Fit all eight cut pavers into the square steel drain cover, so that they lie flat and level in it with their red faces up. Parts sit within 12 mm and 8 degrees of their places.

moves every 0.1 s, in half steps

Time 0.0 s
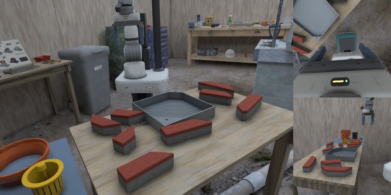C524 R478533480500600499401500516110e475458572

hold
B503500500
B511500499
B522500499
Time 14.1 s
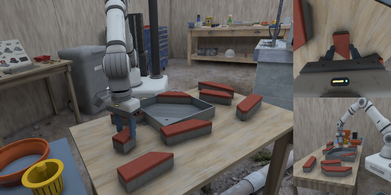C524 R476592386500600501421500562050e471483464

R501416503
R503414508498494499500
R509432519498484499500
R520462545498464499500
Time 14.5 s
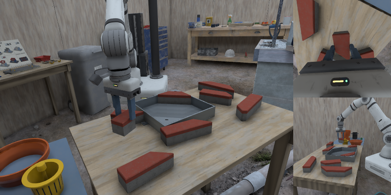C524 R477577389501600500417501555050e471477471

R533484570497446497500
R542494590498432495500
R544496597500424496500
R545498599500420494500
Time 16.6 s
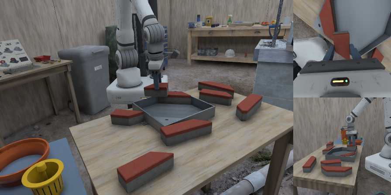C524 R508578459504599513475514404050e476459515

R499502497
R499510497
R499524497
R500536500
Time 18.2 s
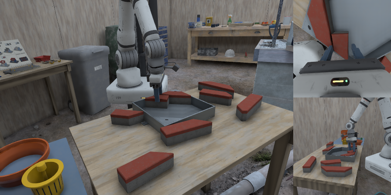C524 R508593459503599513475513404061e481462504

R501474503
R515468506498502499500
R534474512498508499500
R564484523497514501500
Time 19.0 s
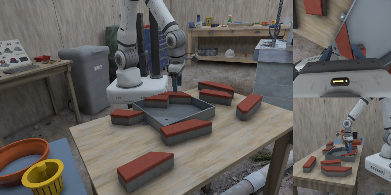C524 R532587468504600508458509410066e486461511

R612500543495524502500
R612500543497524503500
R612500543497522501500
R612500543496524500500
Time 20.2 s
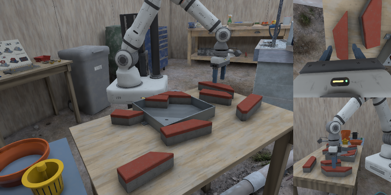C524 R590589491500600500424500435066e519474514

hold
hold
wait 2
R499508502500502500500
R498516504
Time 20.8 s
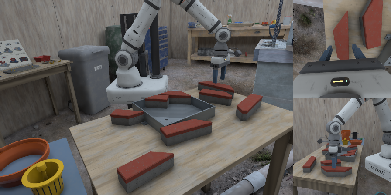C524 R590589492500600500424500435066e520474514

R498524506
R498526506500502500500
R498522504
R497512501500500500472
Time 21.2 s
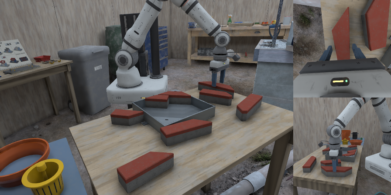C524 R590594493500600500423500436066e522476514

R498506499
hold
hold
hold
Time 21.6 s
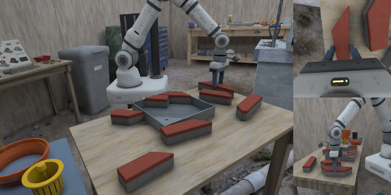C524 R590595493500600500424500435050e522476514

R500500500
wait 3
R500488500
R500472500
R502440501
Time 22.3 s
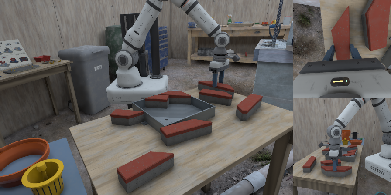C524 R590595493500600500424500435050e522475514

R500416500500502500500
R494410493500506500500
R485426485500514500500
R465456465500534500500
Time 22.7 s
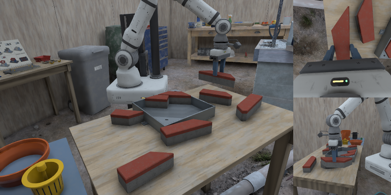C524 R589579492500600500422500438050e514470516

R443482445500554500500
R428494428500568500500
R422494423500576500500
R420494423499578502500
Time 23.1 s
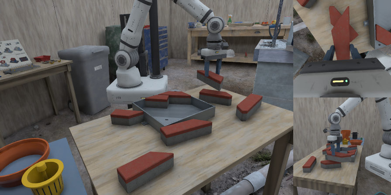C524 R575576478500600501402500482050e505467512

R419494420499578502500
R419494420499578502500
R418494422498578499500
R420494423498578499500
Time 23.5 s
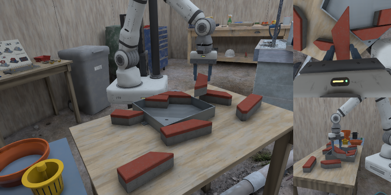C524 R558576461500600500408500538050e497465508

R420494423499578502500
R421494419499578502500
R420494418500578500500
R419494420500578500500
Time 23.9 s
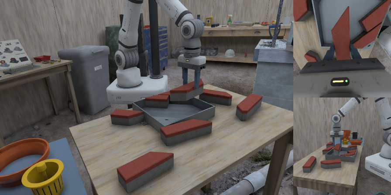C524 R543577446500600500438500578050e491465503

R419494420499578502500
R421494421499578502500
R423494424500576500500
R433498433500566500500
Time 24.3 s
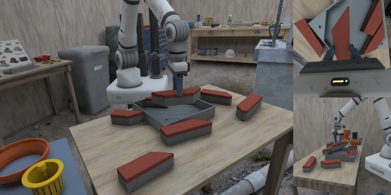C524 R526576429500600501491500600050e487466496

R445500446499554502500
R465502464499534502500
R482502481500516500500
R494500493500506500500
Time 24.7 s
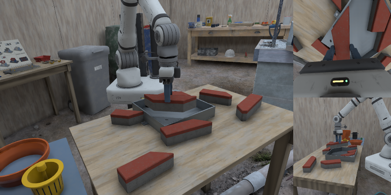C524 R516578419500600500524499597050e485468490

hold
hold
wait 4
R501494503
hold
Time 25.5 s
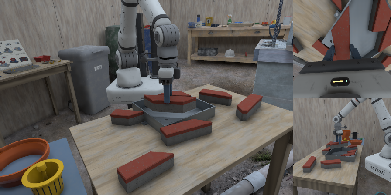C524 R516578419500600500526499597050e485468490

hold
hold
R497498501498500499500
R496506500496500498500
R497522501
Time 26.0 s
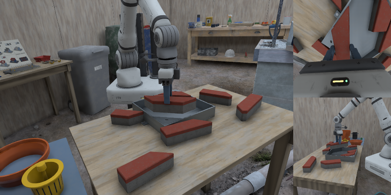C524 R515579419501600499526501597050e485468490

R497536501
R498546499
R497544497
R499536497
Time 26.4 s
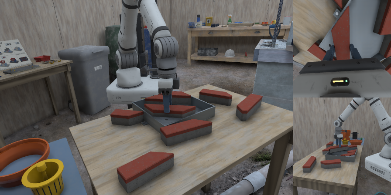C524 R515589418501600499526501597050e487471485

R499524497
R500508500
R500504500500500500511
hold
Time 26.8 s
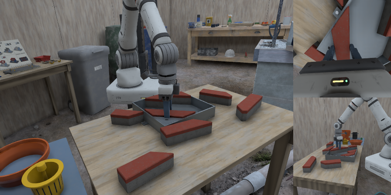C524 R515594418501600499526501597052e488473482

R499498502
hold
hold
hold
R500488500500500500494
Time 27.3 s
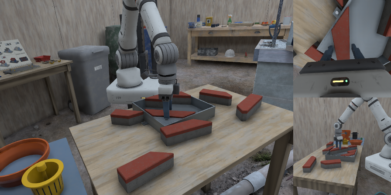C524 R515593418501600499526501597061e488473483

R501474498500498500500
R506468485500488500500
R516472468500474500500
R529484436500454500500
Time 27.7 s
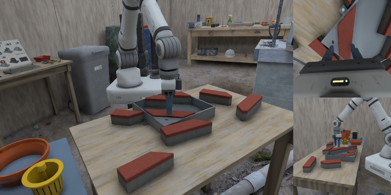C524 R517587413501600499513501599055e488472483

R538496416502438501500
R538504414502436501500
R534506425500444500500
R523506451500462500500
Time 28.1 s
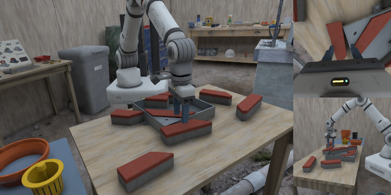C524 R524588398500600500474500597055e493481472

R513506475500480500500
R504504491
R501502498
hold
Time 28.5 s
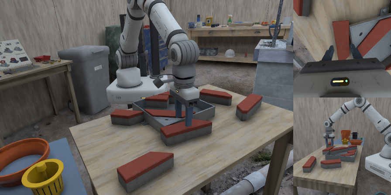C524 R526589395500600500465500594055e494484469

hold
hold
R501500503498500499467
hold
R503508503
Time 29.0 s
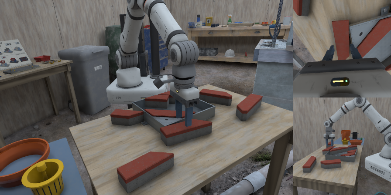C524 R526589395500600500465500594052e494484469

R503516503
R503522503
R501520503
R500516500
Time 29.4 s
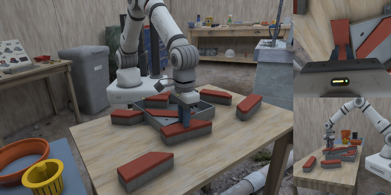C524 R526593396500600500465500594022e495485468

R500510500
R500508500
R501508498
R500508494
R503508488
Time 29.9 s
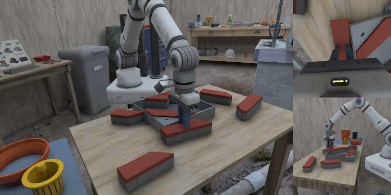C524 R526594395500600499465501594021e495485467

R504508484
R504508484
R505508487
R504504491500500500538
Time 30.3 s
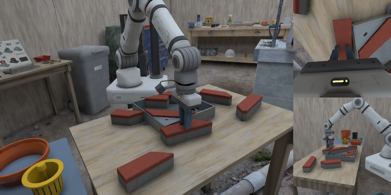C524 R527594393500600500466500594022e496487466

R502494494
R501482498
R499474502
R498476506
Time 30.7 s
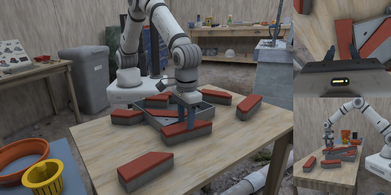C524 R527591393500600500466500594052e495486467

R498488504
R499494502
hold
hold
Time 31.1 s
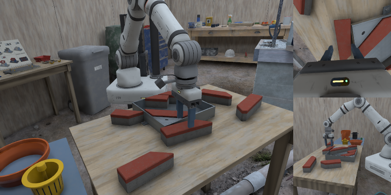C524 R527589393500600500466500594060e495485468

hold
R501500503500500500495
R504502506
R507510509
R506516511
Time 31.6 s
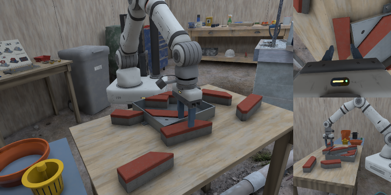C524 R528590394500600500466500594055e495485468

R503522508
R500522504
R500518500
R500510500
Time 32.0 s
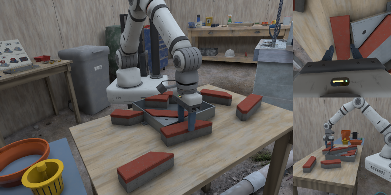C524 R528595395500600500466500594055e496486467

R500504500
hold
R500502500500500500483
hold
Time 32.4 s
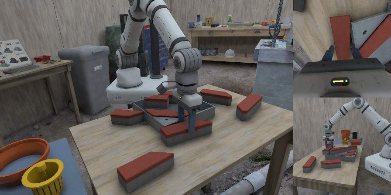C524 R528595395500600500466500594055e496486467

hold
hold
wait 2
R502488496
R502472494
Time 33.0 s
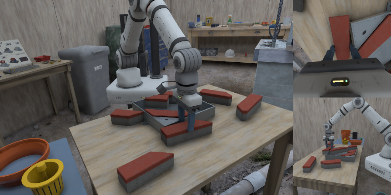C524 R528595395500600500466500594050e496486467

R502440494
R502414496
R501408498
R500426500
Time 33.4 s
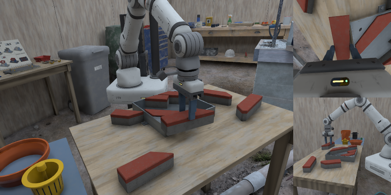C524 R529581394500600500466500594050e494482471

R496456505500494500500
R493482510500484500500
R487492525502460501500
R479494539504438502500
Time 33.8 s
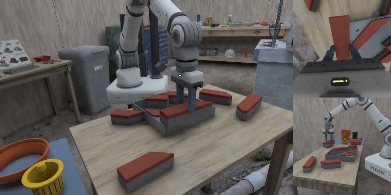C524 R527576397500600501453499588050e493479474

R473492549503424503500
R469494552503416503500
R470494555503412503500
R468494554502412505500
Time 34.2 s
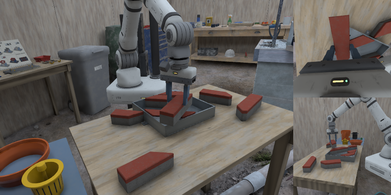C524 R521576407497600502411496546050e490474481

R468492554502412505500
R468492554502412505500
R469494552500412504500
R469494552498412506500
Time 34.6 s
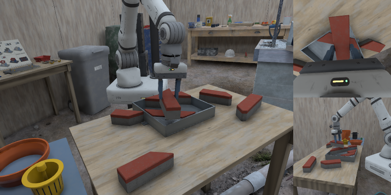C524 R515576418492600499402492482050e486468491

R471494553498412506500
R472492551498412506500
R472494551498412504500
R473494549497414503500
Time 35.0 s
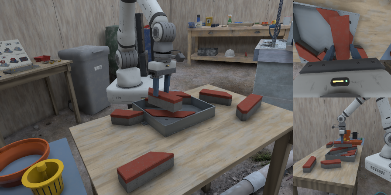C524 R509576428491599492427488433050e481463502

R477498544497426503500
R481500535497440503500
R489502521497462501500
R493502512498480499500
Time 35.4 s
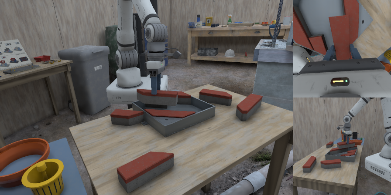C524 R505577436495599486469485406050e477460510

hold
R499498502500498500500
hold
hold
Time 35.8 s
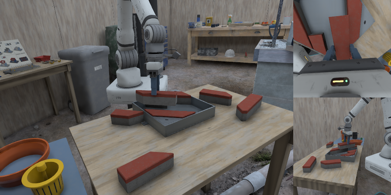C524 R504578437496599486475485404050e477460510

hold
R502498501
R504506502
R502522501
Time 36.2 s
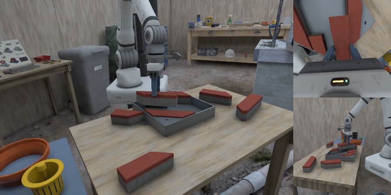C524 R505579437496599486474485404050e478461509

R499536502
R498542499
R499542497
R499534497
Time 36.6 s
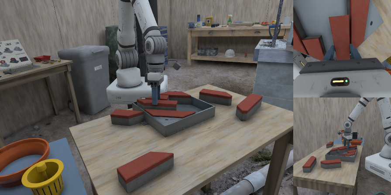C524 R505590436496599486474485404050e481463503

R499524497
R500510500
R500504500497498501511
hold
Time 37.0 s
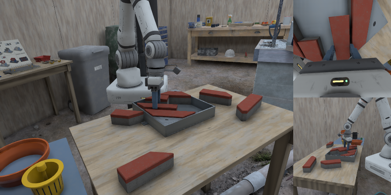C524 R504593436496599485475484404051e482464499

R499498502500500500500
hold
hold
R500500500
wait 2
R500486500500500500505
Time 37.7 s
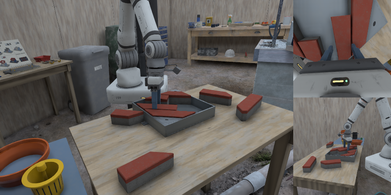C524 R504593436496599485475484404061e482464499

R497474501
R486468498503500499500
R469474491504502500500
R441484481507504499500
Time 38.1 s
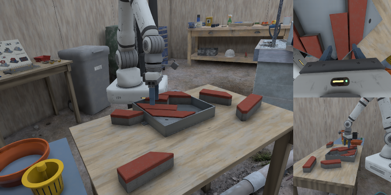C524 R501587435496599487474486404066e479462503

R414494479510504496500
R398500474513504495500
R397502472512506497500
R410504477512506498500
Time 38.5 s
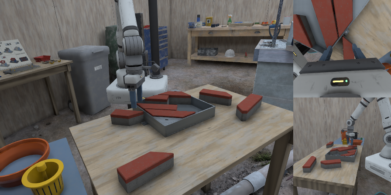C524 R481587430499600495471495405066e472463499

R425506481510504498500
R453508487
R477508492
R492506499502500501500
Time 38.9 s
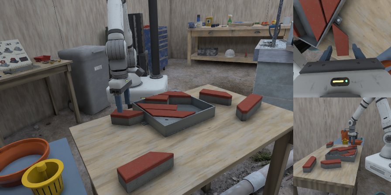C524 R470589427500600500469500405066e469465494

hold
R500502500
hold
hold
